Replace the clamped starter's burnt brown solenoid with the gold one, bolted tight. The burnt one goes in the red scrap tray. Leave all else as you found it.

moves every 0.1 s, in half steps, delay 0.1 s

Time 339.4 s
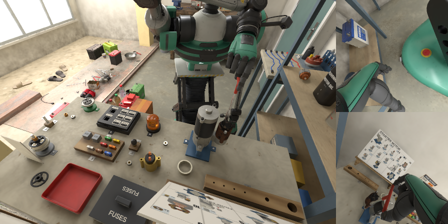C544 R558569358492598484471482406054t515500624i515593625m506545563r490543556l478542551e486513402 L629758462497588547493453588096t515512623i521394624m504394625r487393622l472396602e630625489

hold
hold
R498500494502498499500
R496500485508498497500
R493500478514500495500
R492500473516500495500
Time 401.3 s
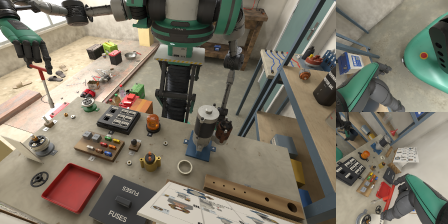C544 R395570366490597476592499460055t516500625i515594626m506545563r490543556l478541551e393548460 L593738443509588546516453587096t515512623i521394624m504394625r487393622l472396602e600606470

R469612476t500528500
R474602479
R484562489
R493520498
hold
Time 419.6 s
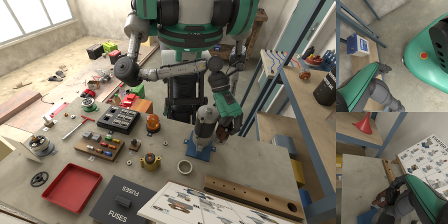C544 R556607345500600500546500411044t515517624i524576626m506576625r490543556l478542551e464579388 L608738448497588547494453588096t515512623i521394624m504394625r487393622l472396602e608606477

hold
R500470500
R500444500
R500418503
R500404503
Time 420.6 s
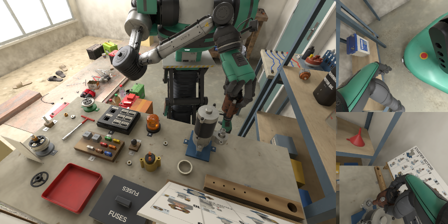C544 R549571343500600500538500408044t515517624i524576626m506576625r490543556l478542551e466565381 L608738448497588547494453588096t515512623i521394624m504394625r487393622l472396602e608606477

R385484464500542500500e438498512
R374496460500544500500e430504518
R374498460500546500500e433502521
R374498460501546502500e437498520
R374496460501546502500e441494522
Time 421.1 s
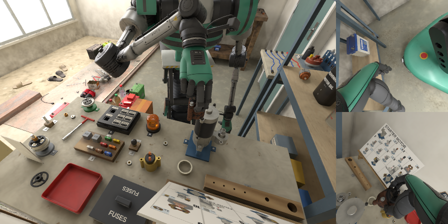C544 R516569332501600499498500400044t515517624i524576626m506576625r490543556l478542551e448565385 L608738448497588547494453588096t515512623i521394624m504394625r487393622l472396602e608606477

R374498460501546502500e445494524
R374496460500546500500e450492523
R374498460500546500500e456490521
R374498460500546500500e462490519
R376494459498546501500e468486517
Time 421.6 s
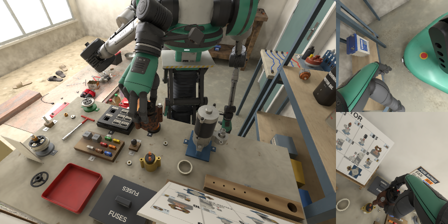C544 R483569321501600500457500410044t515517624i524576626m506576625r490543556l478542551e435563391 L608738448498588547494453588096t515512623i521394624m504394625r487393622l472396602e608606477

R375496461500546503500e472484513
R375496461501546502500e480484510
R375496461500546500500e486484505
R377496460498546501500e492478499
R380500461498544501500e496480495
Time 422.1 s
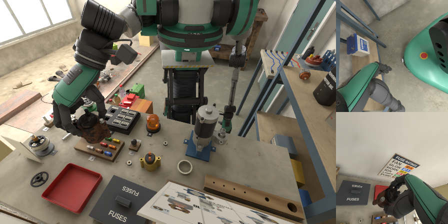C544 R449570310501600500423501436044t515517624i524576626m506576625r490543556l478542551e430559394 L608738448498588547494453588096t515512623i521394624m504394625r487393622l472396602e608606476

R393520465498538501500e499488496
R414544472500528503500
R438578482500516503500
R459606486498506501500
R470622490498502501500
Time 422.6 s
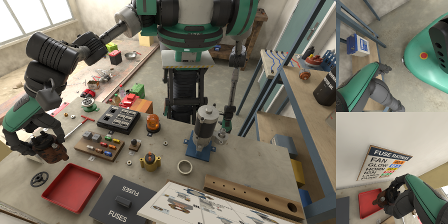C544 R427586304501600500411501455044t515517624i524576626m506576625r490543556l478542551e430561395 L608738448498588547494453588096t515512623i521394624m504394625r487393622l472396602e608606477

R473624491
R476626491
R478616491e509528508
R486572495
hold
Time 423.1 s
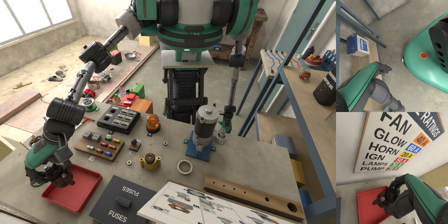C544 R420616301500600500410500456044t515517624i524576626m506576625r490543556l478542551e431570398 L608738448498588547494453588096t515512623i521394624m504394625r487393622l472396602e608606477

hold
R504494502
hold
hold
hold
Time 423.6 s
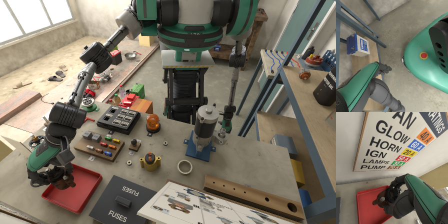C544 R420617301500600500410500456044t515517624i524576626m506576625r490543556l478542551e431570398 L608738448498588547494453588096t515512623i521394624m504394625r487393622l472396602e608606477

R503500508500498500500
R502508513498496501500t501526494i498486497m501487497
R501520512
R501532504
R502538499
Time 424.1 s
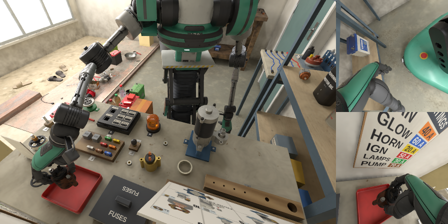C544 R421621303500600499411499454044t515517624i524576626m507576626r490543556l478542551e430572400 L608738448498588547494453588096t515512623i521394624m504394625r487393622l472396602e608606477

R500538500
R501532502
R501526502
R501520502
R501516502
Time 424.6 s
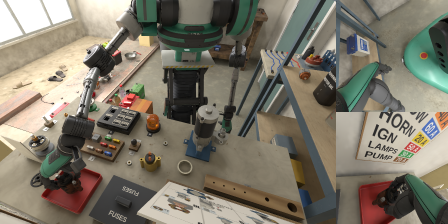C544 R421631303500600499411499454044t515517624i524576626m507576626r490543556l478542551e433575400 L608738448498588547494453588096t515512623i521394624m504394625r487393622l472396602e608606477

hold
hold
R500496500
hold
hold
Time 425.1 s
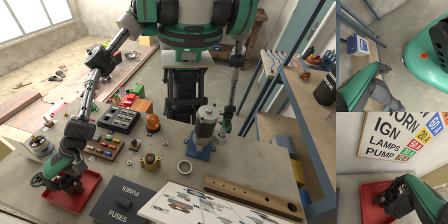C544 R421633303500600499411499454044t515517624i524576626m507576626r490543556l478542551e433575400 L608738448498588547494453588096t515512623i521394624m504394625r487393622l472396602e608606477

R501494502
Rt503526494m499487496
hold
R500498500
R500502500
R501504502
R501502502
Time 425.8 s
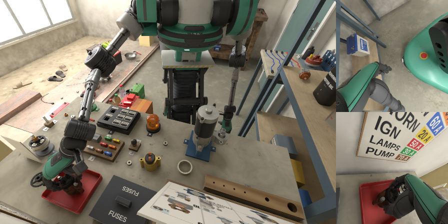C544 R421633303500600499411499454044t516517624i524576626m506575626r490543556l478542551e433575400 L608738448498588547494453588096t515512623i521394624m504394625r487393622l472396602e608606477

R501502502
R500502500
R500502500
R501502502
R501504502
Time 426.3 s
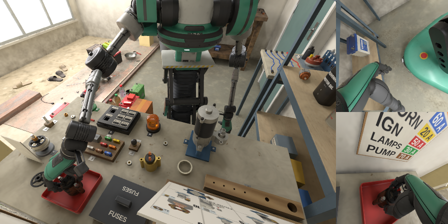C544 R421635303500600499411499454044t516517624i524576626m506575626r490543556l478542551e434576400 L608738448497588547494453588096t515512623i521394624m504394625r487393622l472396602e608606477

R500496500
hold
hold
Rt501526494
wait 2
R501500502t500514498i499493499m500494498
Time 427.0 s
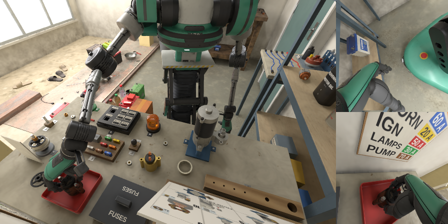C544 R421635303500600499411499454044t516517625i523576626m506576625r490543556l478542551e434576400 L608738448497588547494453588096t515512623i521394624m504394625r487393622l472396602e608606477

Rt501500500i500500501m500499500
Rt500499500i500501500m500501500
Rt500498500i500501500m500501500
Rt500498500i500502500m500502500
Rt500498500i500502500m500502500
Rt500493500i500508500m500508500r500499504l501498502
Rt499490500i500511500m500511500l500499503
Ri500508500r500498507l501498506
Ri500504499l500499504
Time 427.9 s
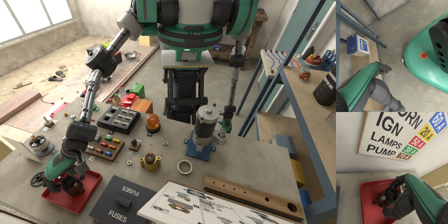C544 R421635303500600499411499454065t515507625i524588626m506587626r490542559l478541553e434576400 L608738448497588547494453588096t515512623i521394624m504394625r487393622l472396602e608606477

Rr500501503
Rr500500502l500500502
Rr500500502
hold
Rr500499501l500500501
Rr500499501
R500492500
R500482500l501500501
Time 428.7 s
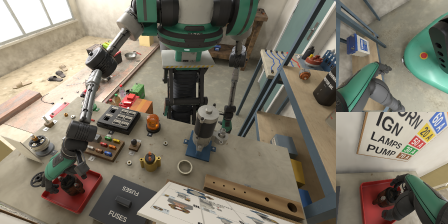C544 R421635303500600499411499454071t515504625i524590625m506589626r490540566l478540559e434576400 L608738448497588547494453588096t515512623i521394624m504394625r487393622l472396602e608606477

R500466500
R500448500l501499501
R500432500
R500424500
R500438500
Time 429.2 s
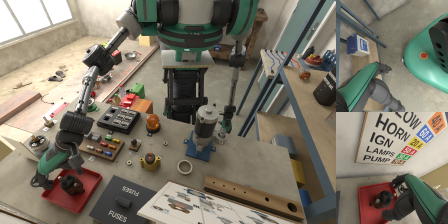C544 R421622303500600499411499454071t515504625i524590625m506589626r490540566l479539560e430572400 L608738448497588547494453588096t515512623i521394624m504394625r487393622l472396602e608606477

R500468500
R500494500
hold
hold
R546480515500494500500i500499501
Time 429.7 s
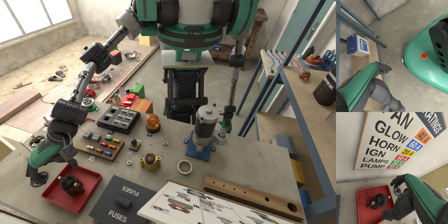C544 R421616303500600499411499454071t515504625i524590625m506589626r490540566l479539560e430571400 L608738448497588547494453588096t515512623i521394624m504394625r487393622l472396602e608606477

R593464530500488500500t501510500i500494500m500495499r500500499l500500499
R617470539502482499500t500501500i500497500m500498500r500501500l500501500e492506513
R626486540502476499500t500506500i500497500m500496500e497510510
R629498541502472499500t500498500i500501500m501500500r500500501e506516505
R630502542502472499500e514520499
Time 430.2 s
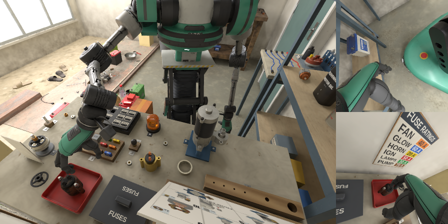C544 R447610311500600499419499441062t515509625i524586625m506586625r490541566l479540560e429574403 L608738448497588547494453588096t515512623i521394624m504394625r487393622l472396602e608606477

R630500542502472499500m500501500l500499500
R630502542503474500500
R627506542502478499500
R619512538502482499500
R574510524
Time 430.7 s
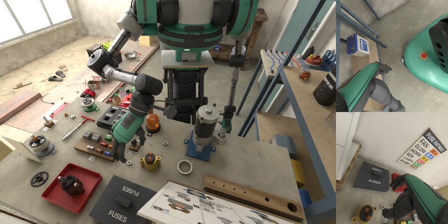C544 R481611322500600499435500424064t515507625i524586625m506586625r490540567l479539560e438580400 L608738448497588547494453588096t515512623i521394624m504394625r487393622l472396602e608606477

R526502508500496500500
hold
hold
hold
hold
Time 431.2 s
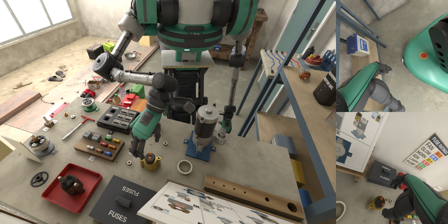C544 R487612324500600500437500422064t515507625i524586625m506586625r490540567l479539560e439581400 L608738448498588547494453588096t515512623i521394624m504394625r487393622l472396602e608606477

R500530503e495502506
R498558504
R496570505
R498568504500502500500
R501562504
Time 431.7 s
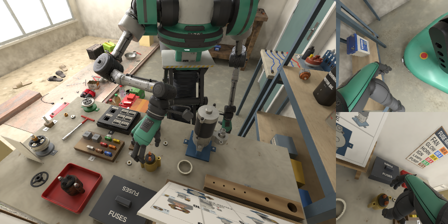C544 R487624325500600500437500422064t515507625i524586625m506586625r490540567l479539560e439584403 L608738448498588547494453588096t515512623i521394624m504394625r487393622l472396602e608606477

R501550502
R500540500
R498532501
R500518503
hold
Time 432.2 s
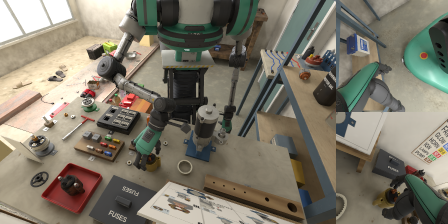C544 R487636326500600500437500423064t515507625i524586625m506586625r490540567l479539560e441587405 L608738448497588547494453588096t515512623i521394624m504394625r487393622l472396602e608606477

hold
Rt500501500i500497500m500497500
R499500498t500504500i500495500m500495500
Ri500495500m500495500
Ri500495500m500495500
Rt500503500i500495500m500495500
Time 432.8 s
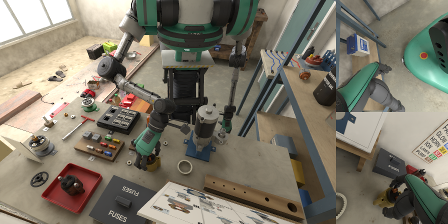C544 R487636325500600500437500423055t515511625i524581625m506581625r490540567l479539560e441587405 L608738448497588547494453588096t515512623i521394624m504394625r487393622l472396602e608606477

Rt500503500i500495500m500495500
Rt500504500i500495500m500495500
Rt500504500i500495500m500495500
Rt500504500i500501500m500500499
Rt500504499i500498499m500497499r500500499
Rt501515498i499493499m500493498r500500497l500501498
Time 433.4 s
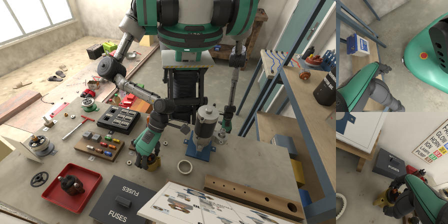C544 R487636325500600500437500423047t515515625i524577625m506577625r490540566l479539560e441587405 L608738448497588547494453588096t515512623i521394624m504394625r487393622l472396602e608606477

Rt501523495i499487498m500488497l501500497
Rt501526494i499486497m500487496r500500497l501500497
Rt502527494i499486497m500486496r500500497l501500497
Rr500500497
Rr500500497l500500498
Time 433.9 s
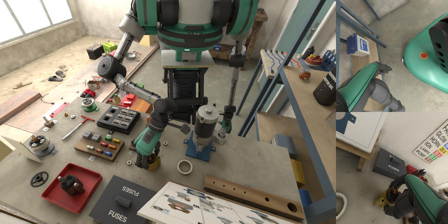C544 R487636325500600500437500423044t515516624i525574625m507575625r491540562l479539555e441587405 L608738448497588547494453588096t515512623i521394624m504394625r487393622l472396602e608606477

Rr500500497l500500498
hold
Rr500501497l500501498
hold
hold
R501470502r499501499l500501499
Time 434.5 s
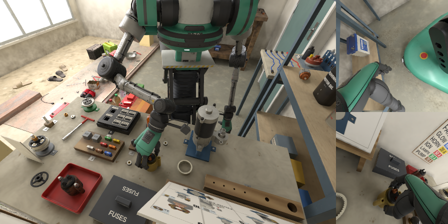C544 R487636325500600500437500423044t515516624i525574625m507575625r491541557l479540552e441587405 L608738448497588547494453588096t515512623i521394624m504394625r487393622l472396602e608606477

R501440502e489480488
R499408498
R500390500t503527494r500501499l500501499
R506376501
R508372501
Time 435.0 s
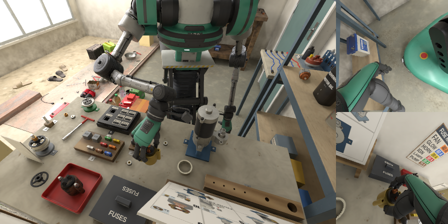C544 R487616326500600500437500423044t515516624i525574625m507575625r490542556l478542551e439581400 L608738448498588547494453588096t515512623i521394624m504394625r487393622l472396602e608606477

R512370503e509462463
R516370505e510448457
R521370504e491402449
R522376506500498500500e478366451
R531396511502490499500e489388466
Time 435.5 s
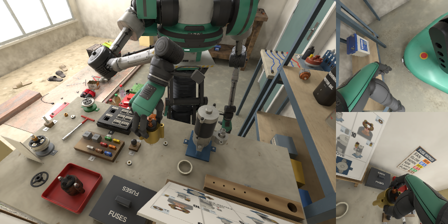C544 R491583326499600499437499422044t516516625i525574625m507575625r490542556l478542551e438560389 L608738448497588547494453588096t515512623i521394624m504394625r487393622l472396602e608606477

R548422517502480499500e503422478
R570454520500468500500e510442483
R585478523500458500500e512450486
R593492527500452500500e518470487
R595494529499450498500e525488486
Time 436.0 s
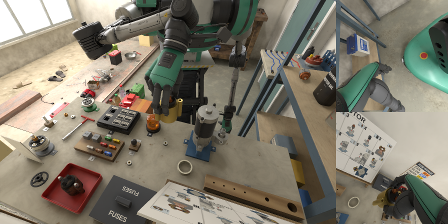C544 R507569331499600500460500408044t516516625i525574625m507575625r490542556l478542551e442545384 L608738448497588547494453588096t515512623i521394624m504394625r487393622l472396602e608606477

R596496528500450497500e534500485
R596496528499450498500e538502484
R596496528500450500500e536502485
R595496529500450500500e539502485
R595494529499450498500e540500487
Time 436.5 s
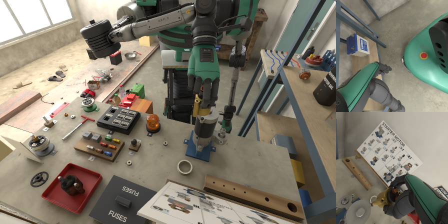C544 R533569339499600500506500400044t516516625i525574625m507575625r490542556l478542551e452545379 L608738448497588547494453588096t515512623i521394624m504394625r487393622l472396602e608606477

R593500527499452498500e543502487
R581514524499458498500e541518491
R564536519500466500500e535534496
R540568510500478500500e515544504
R518588504499490498500e496546508
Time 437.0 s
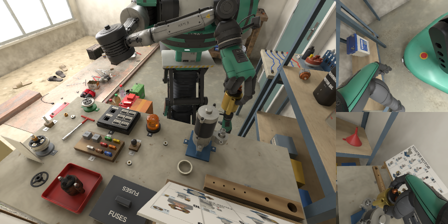C544 R555575345499600500543500410044t516516625i525574625m507575625r490542556l478542551e462551378 L608738448497588547494453588096t515512623i521394624m504394625r487393622l472396602e608606476

R504562502500496497500e490530507
R500522503
hold
hold
R500516500
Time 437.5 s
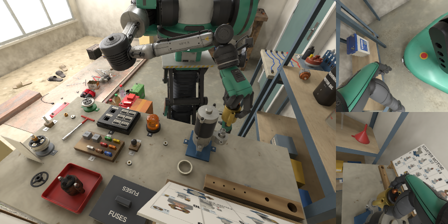C544 R556586345500600500546500411044t516516625i525574625m507575625r490542556l478542551e461555378 L608738448497588547494453588096t515512623i521394624m504394625r487393622l472396602e608606477

R499538498
R499544498
R500536500498500501500
R500528500
R501524502
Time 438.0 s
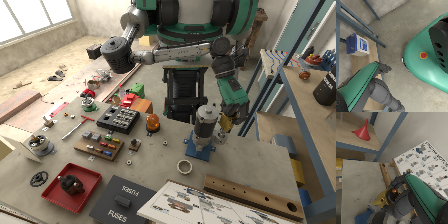C544 R556596345500600499546500411044t516516625i525574625m507575625r490542556l478542551e460560380 L608738448497588547494453588096t515512623i521394624m504394625r487393622l472396602e608606477

R500514503
hold
hold
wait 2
R500494500
hold
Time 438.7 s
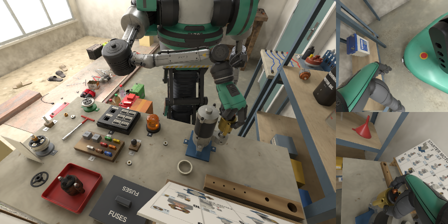C544 R556599345500600499546499411044t516516625i525574625m507575625r490542556l478542551e460561380 L608738448497588547494453588096t515512623i521394624m504394625r487393622l472396602e608606477

hold
hold
R500510500
R499524498
R499530498
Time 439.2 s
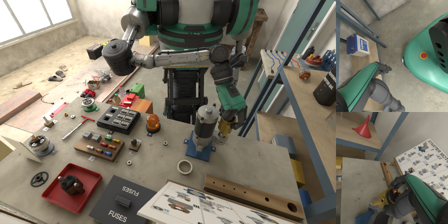C544 R556601345500600499546499411044t516516625i525574625m507575625r490542556l478542551e460562381 L608738448497588547494453588096t515512623i521394624m504394625r487393622l472396602e608606477

R498526501e498506501
R500520503e498502501
R501514502
R501506502
hold
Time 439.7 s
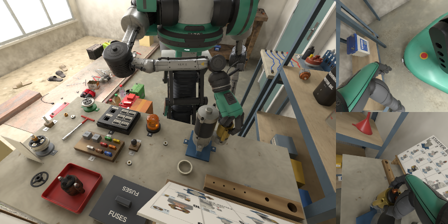C544 R556607345500600499546499411044t516516625i525574625m507575625r490542556l478542551e460563381 L608738448497588547494453588096t515512623i521394624m504394625r487393622l472396602e608606476

hold
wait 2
R500498500
R500500500
R500502500
R498502501
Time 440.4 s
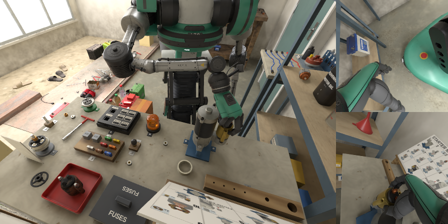C544 R556608345500600499546499411044t516516625i525574625m507575625r490542556l478542551e460564381 L608738448497588547494453588096t515512623i521394624m504394625r487393622l472396602e608606476

R498502501
R500502500
R500504500
R501504502
R501502502
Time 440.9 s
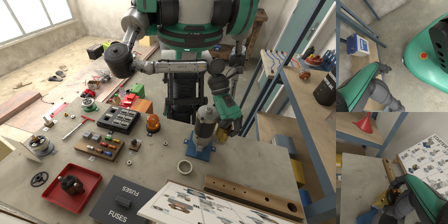C544 R556610345500600499546499411044t516516625i525574625m507575625r490542556l478542551e460565382 L608738448497588547494453588096t515512623i521394624m504394625r487393622l472396602e608606476

R500502500
R498504501
R498496501
hold
hold
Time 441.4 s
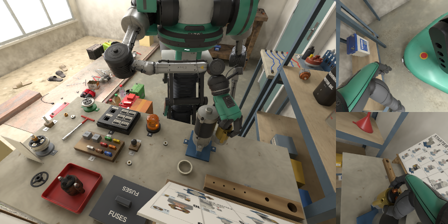C544 R556610345500600499546500411044t516516624i525574625m507575625r490542556l478542551e460565382 L608738448497588547494453588096t515512623i521394624m504394625r487393622l472396602e608606476

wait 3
R501500502t502521496i498490498m499490498r500501500
Rt501507499i499497499m500497499
Rt500499500i500501500m500501500r500499500
R498500501t500499500r500499500
Rt500498500i500501500m500501500
Rt500498500i500502500m500502500
Rt500495500i500505500m500506500r500500501l500499501
Rt499491500i500511500m500512500r500499504
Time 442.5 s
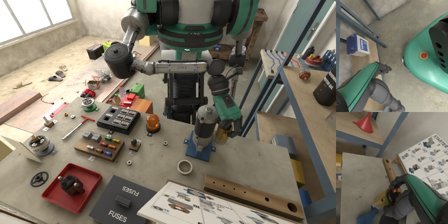C544 R556610345500600499546499411052t516512625i525579625m507579625r490542556l478542551e460565382 L608738448497588547494453588096t515512623i521394624m504394625r487393622l472396602e608606476

Rt499491500i499511500l501498505
Rt499495500i499507500r500499507l501499503
Rl500499503
Rr500500504l501498503
Rr500500502
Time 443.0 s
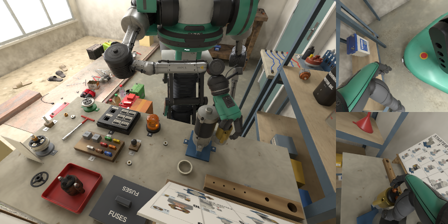C544 R556610345500600499546499411070t515504625i524589625m507589625r490540564l479539556e460565382 L608738448497588547494453588096t515512623i521394624m504394625r487393622l472396602e608606476

Rr500500502l501499502
Rl500500501
hold
R500496500l500501501
R500486500
R500472500l500501501
R500450500
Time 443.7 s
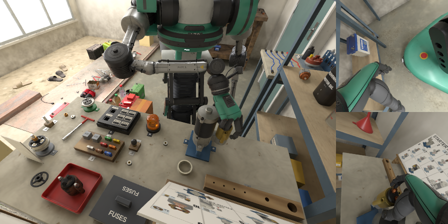C544 R556608345500600499546499411070t515504625i524589625m507589625r490540566l479539559e460564381 L608738448497588547494453588096t515512623i521394624m504394625r487393622l472396602e608606476

R500430500l500500501
R501416502
R501410502e508458487
R500408500e508454487
R500416500e507458490
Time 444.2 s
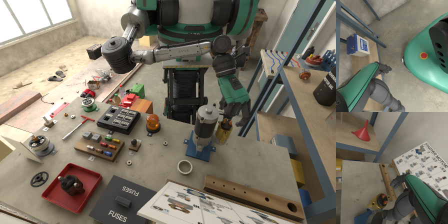C544 R556588345500600499546499411070t515504625i524589625m507589625r490540566l479539560e461554378 L608738448497588547494453588096t515512623i521394624m504394625r487393622l472396602e608606477

R500448500e508476494
R500480500
hold
hold
hold
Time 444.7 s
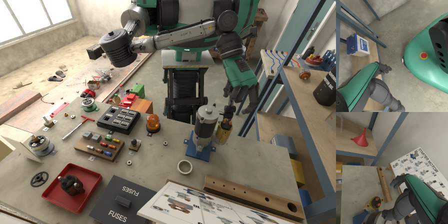C544 R556578345500600499546499411070t515504625i524589625m507589625r490540566l479539560e462551378 L608738448497588547494453588096t515512623i521394624m504394625r487393622l472396602e608606477

hold
R500502500
hold
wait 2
R449502486500510500500t500505500i500494500m500494500
R398506472500522500500t500510500i500488500m500489500
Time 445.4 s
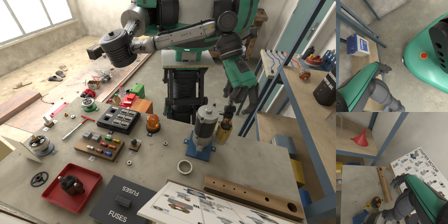C544 R552579344500600499544499410068t515505625i524588625m507588625r490540566l479539560e459552378 L608738448497588547494453588096t515512623i521394624m504394625r487393622l472396602e608606477

R375508467500526500500t500511500i500488500m500488500
R375506467500526500500t500510500i500488500m500488500e411500535
R379506466500526500500t500510500i500488500m500488500e416494538
R382504467500526500500t500509500i500488500m500488500
R383504468501524502500t500510500i500490500m500489500
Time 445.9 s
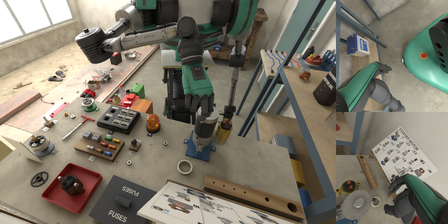C544 R519581335500600499521499402032t515521625i524568625m507569626r490540566l479539560e435552388 L608738448497588547494453588096t515512623i521394624m504394625r487393622l472396602e608606477

R380506468501524502500t500511500i500495500m500494500
R379506466500526500500t500503499m500498499
R379506466500526500500t501515495i499491497m499491496r500500498l500500498
R379506466501526502500t500503500i500499500m500499500r499500500l501500500e452486546
R380506468501526502500t501511498i499495499m500495499r500500499l500500499e458482544
